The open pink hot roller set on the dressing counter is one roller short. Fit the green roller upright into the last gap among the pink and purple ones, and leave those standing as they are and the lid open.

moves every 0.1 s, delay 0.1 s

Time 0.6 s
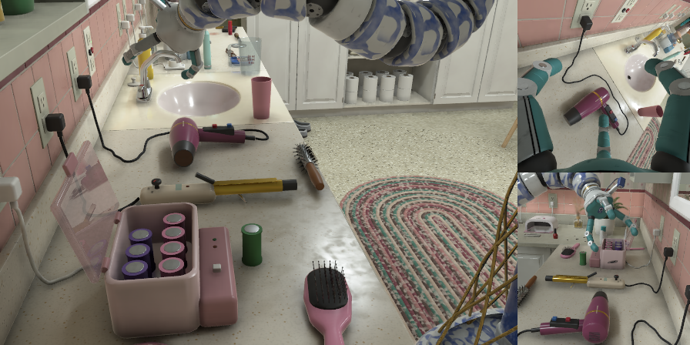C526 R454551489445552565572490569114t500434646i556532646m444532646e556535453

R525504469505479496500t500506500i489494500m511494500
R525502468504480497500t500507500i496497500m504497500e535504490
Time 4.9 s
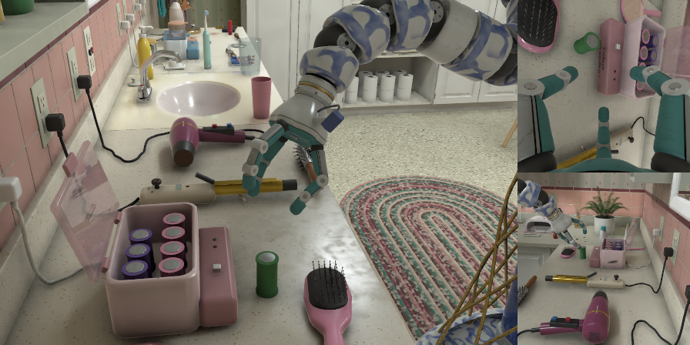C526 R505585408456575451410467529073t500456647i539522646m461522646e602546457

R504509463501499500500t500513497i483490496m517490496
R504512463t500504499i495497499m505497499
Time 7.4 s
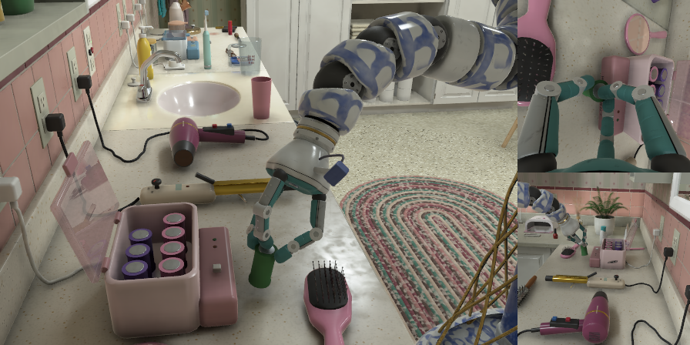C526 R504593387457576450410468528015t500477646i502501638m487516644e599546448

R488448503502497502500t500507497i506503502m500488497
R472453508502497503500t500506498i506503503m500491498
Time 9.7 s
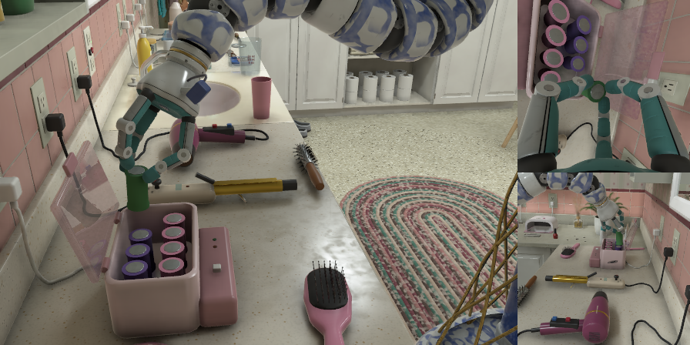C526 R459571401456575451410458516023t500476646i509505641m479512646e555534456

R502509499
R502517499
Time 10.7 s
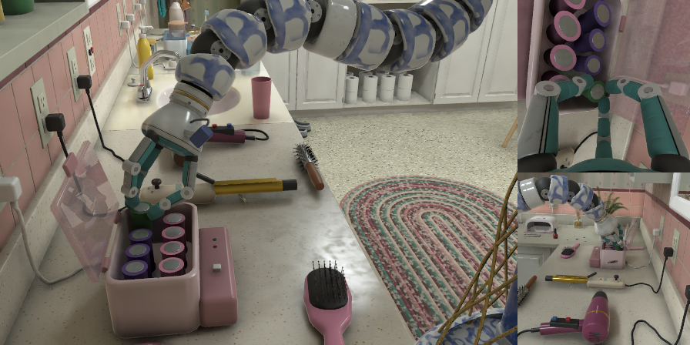C526 R460586401456575451410458516023t500476646i509505641m479512646e556540459

R501506499
R501503498
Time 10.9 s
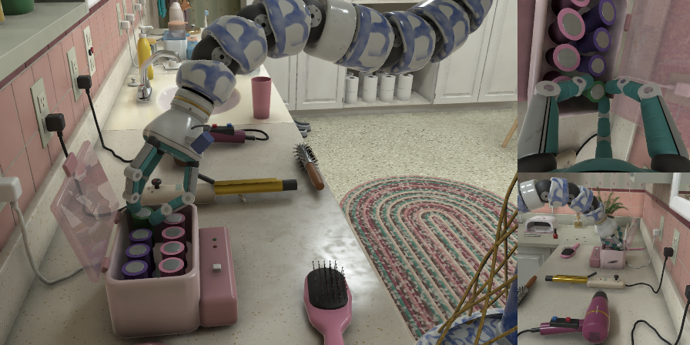C526 R460588402457575451410459516023t500476646i509505641m479512646e556541460

hold
hold
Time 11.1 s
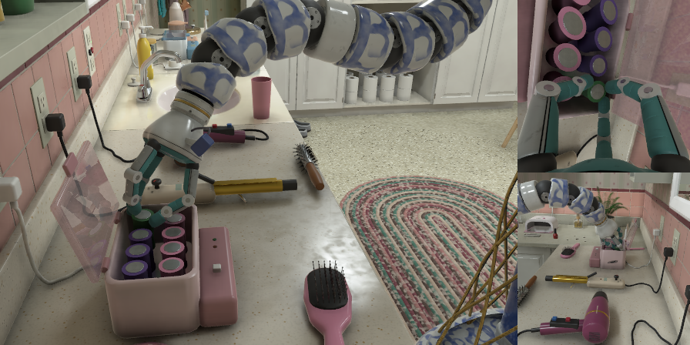C526 R460589401457575451410459516023t500476646i509505641m479512646e556542460

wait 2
R501499499
hold
R500498499
hold
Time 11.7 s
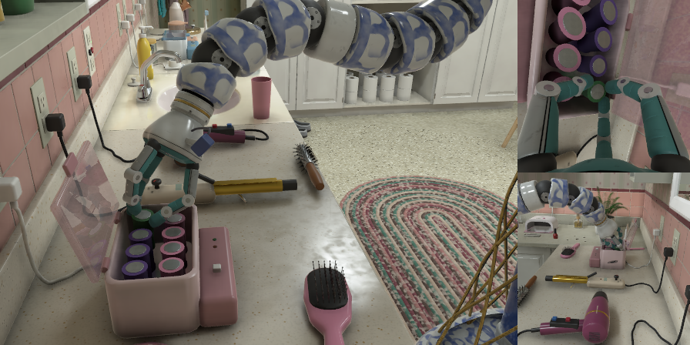C526 R460589401456575451410458516023t500476646i509505641m479512646e556542460

hold
hold
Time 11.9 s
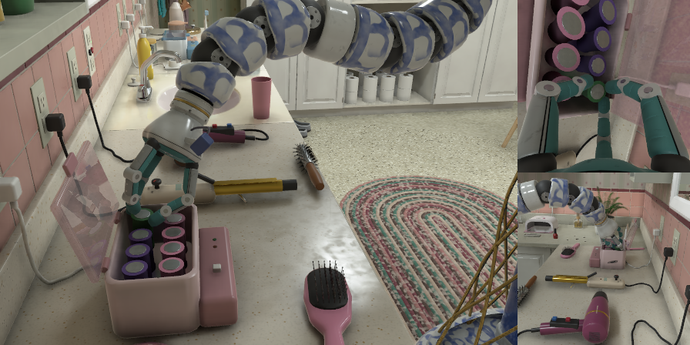C526 R459589402456575451410458516023t500476646i509505641m479512646e556541460

Rt500507498m508492496
Rt500502499m502497499
Rt500499500i501501500m499500500
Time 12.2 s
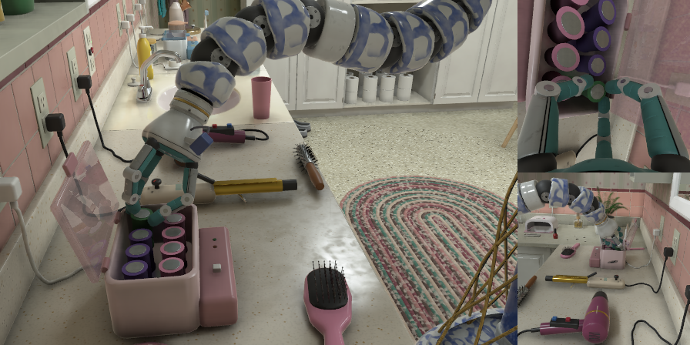C526 R459589402456575451410458516023t500476646i509505641m480512646e556541460

Rt500497500i503502500m497501500
Rm497501500
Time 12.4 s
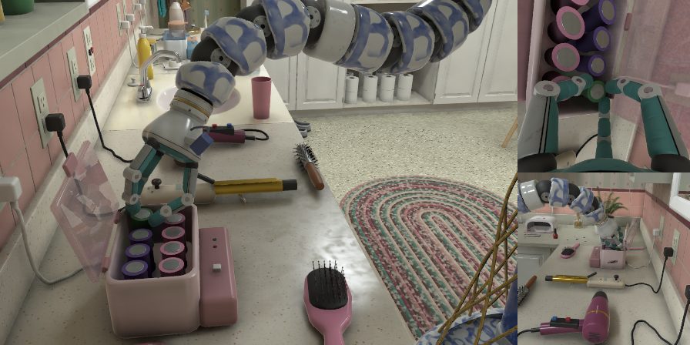C526 R459589402456575451410458516025t500474646i510506641m479513646e556541460

hold
R501499499i505503502
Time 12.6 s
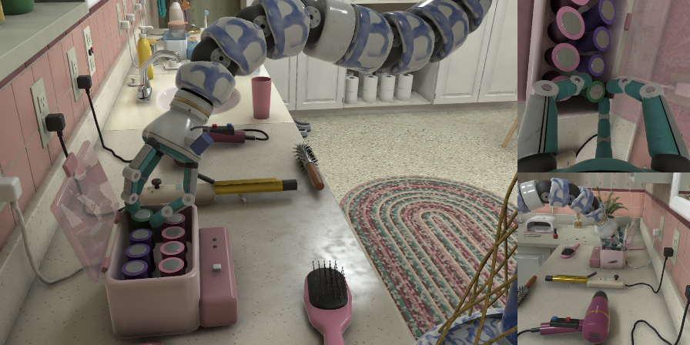C526 R459589402456575451410458516029t500473646i511507641m477514646e556541460

R501494499499500500500i508505504
R502486500499500499500i509505504
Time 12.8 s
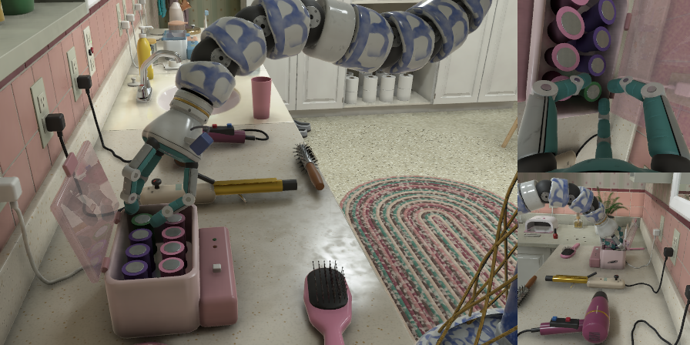C526 R459588402456575451410458516031t500472646i513508641m476514646e556541460

R503474502498500498500i508504503
R506465505498500498500i505503502
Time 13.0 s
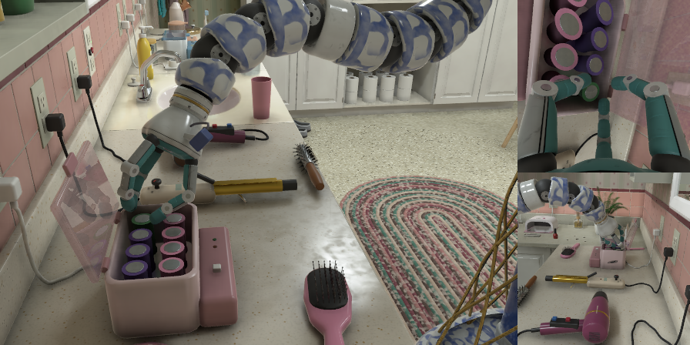C526 R459586402457575450410459516035t500472646i519511644m476514647e556541460

R511459512497500497500i503502501
R515458520496500497500i502501501m499500500
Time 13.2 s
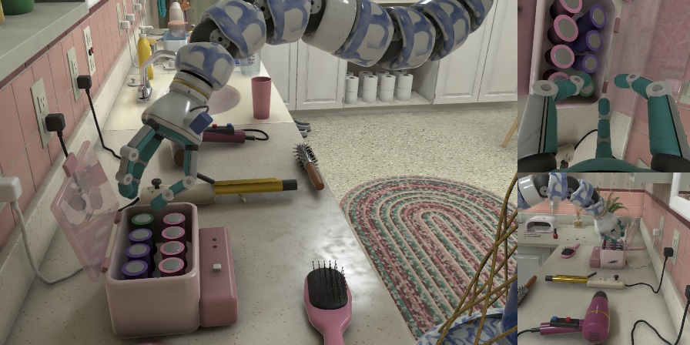C526 R460581403458575449410461517038t500472646i522513646m476514647e556538459

R517464524497500497500
R516472524497500497500
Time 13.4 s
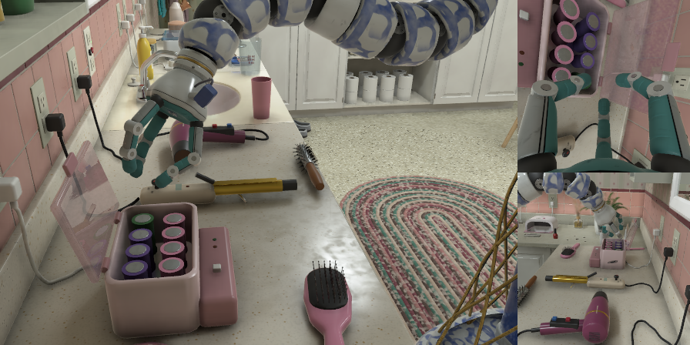C526 R463573406459574447409463518039t500472646i524514646m476514647e557536460

R514481518
R510488513499500498500
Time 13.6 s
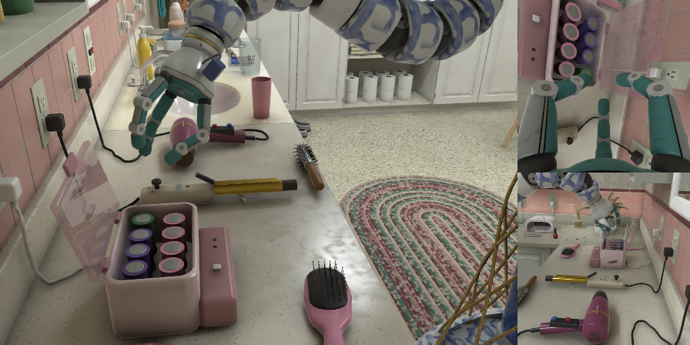C526 R466567410460574446409464519040t500472646i524514647m475514647e559535461

R507495506
R503498503
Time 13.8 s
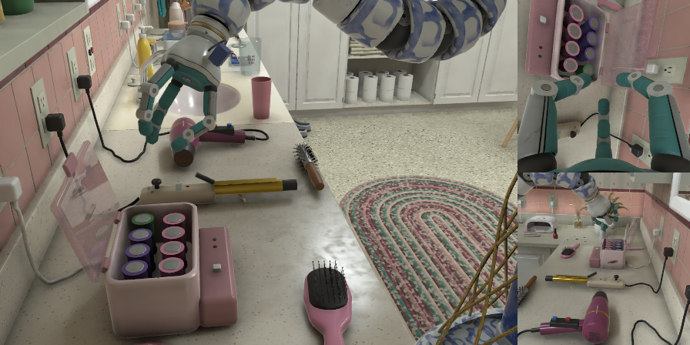C526 R467564413461574445408465519040t500472646i524514647m475514647e560534462

hold
hold
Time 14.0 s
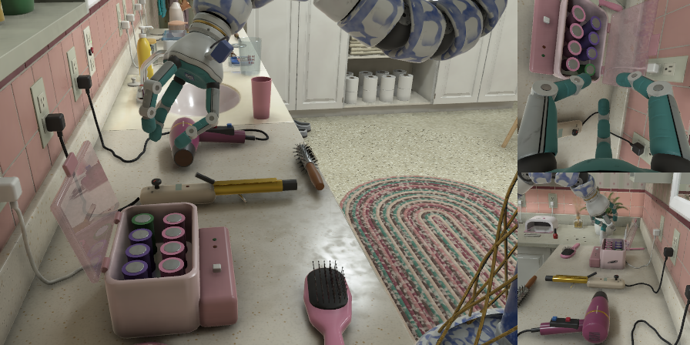C526 R468564414461574445408466519040t500472646i524514647m475514647e560534462

hold
hold
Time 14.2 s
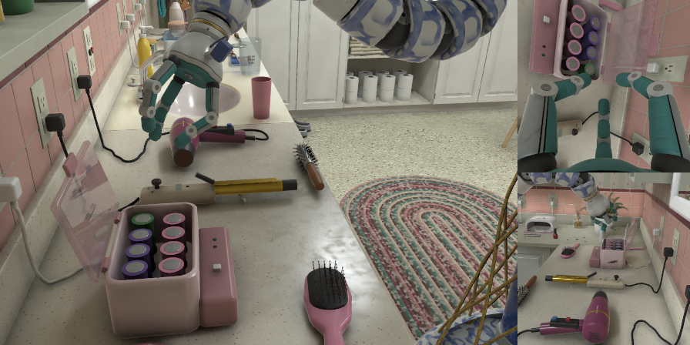C526 R468564414461574445408466519040t500472646i524514647m475514647e560534462

R502500499
hold
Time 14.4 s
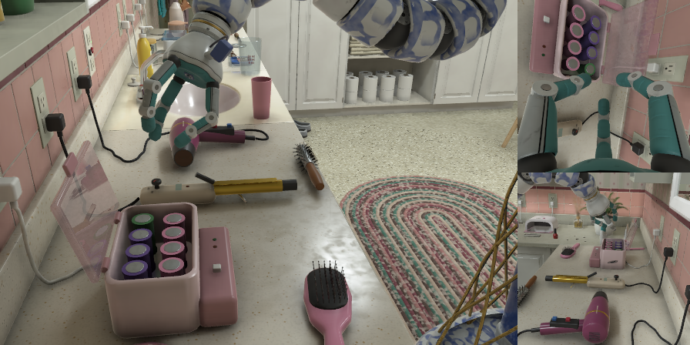C526 R468564414461574445408466519040t500472646i524514647m475514647e560534463

hold
R502500499
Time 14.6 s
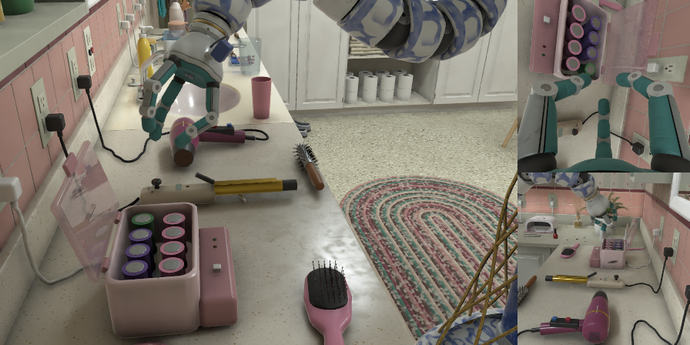C526 R468564414461574445408466519040t500472646i524514647m475514647e560534462

hold
hold
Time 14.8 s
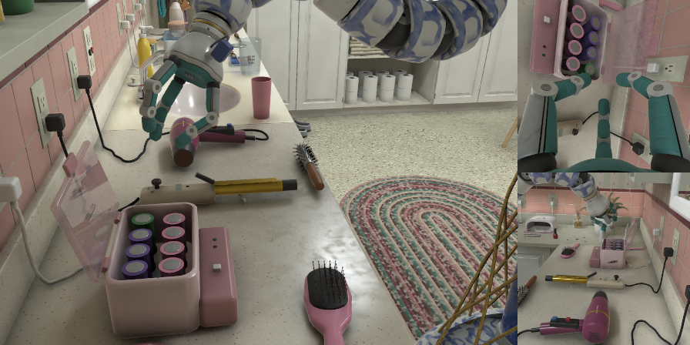C526 R468564414461574445408466519040t500472646i524514647m475514647e560534462

hold
hold
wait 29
done
